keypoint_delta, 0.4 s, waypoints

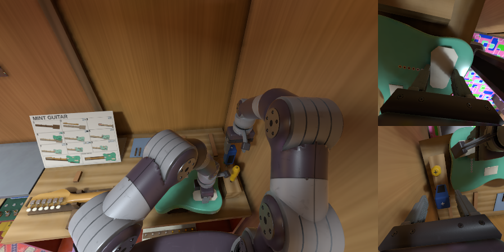R 197 556 430, 0 100 1, -99 0 -10, 66. L 67 723 308, 0 100 0, 10 0 -100, 52. Base. Camera 810, 0 70 72, 100 0 0

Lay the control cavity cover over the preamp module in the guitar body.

R500500500 L499503500500500510502500491 B500500500
